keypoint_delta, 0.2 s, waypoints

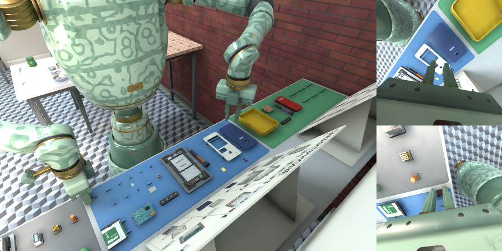R -291 527 320, 0 100 -1, -58 1 82, 17. L 141 429 550, 0 100 -1, 92 -1 -40, 20. Base. Camera 542, -1 64 76, 100 1 0

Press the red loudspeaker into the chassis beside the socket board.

R501503500 L501499499499501503499500502 B500500500
